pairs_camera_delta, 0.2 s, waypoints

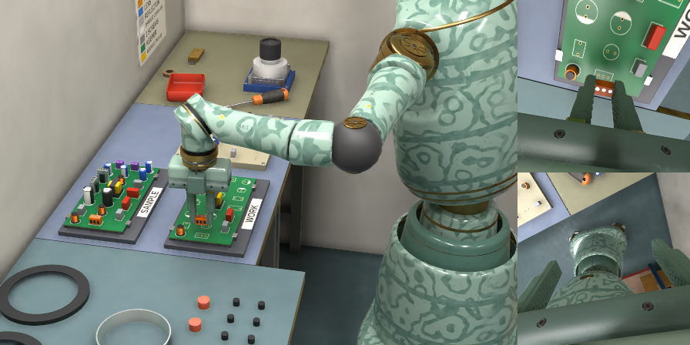R 167 -453 2064, -1 86 51, 39 -46 80, 110. L -109 84 1647, 0 86 51, 99 7 -11, 21. Base. Camera 953, 1 -86 -51

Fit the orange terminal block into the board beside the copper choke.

R: position x=+0 y=+0 z=+0 | L: position x=-1 y=+7 z=+1 rotation rx=-0.1 ry=+3.2 rz=+2.4 grip=-21 | base forward=+0 left=+0 turn_left=+0.0
